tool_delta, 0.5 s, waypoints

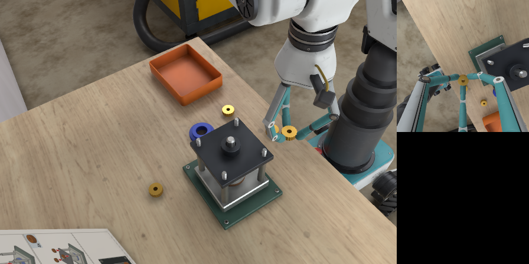R 128 495 375, 0 100 0, -91 0 42, 21, tips 0 -16 199, 15 9 199, -15 9 199. Camera 594, -6 79 61, 100 8 0

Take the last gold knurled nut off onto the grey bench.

R474491566501499611485t500516495i480488492m520488492
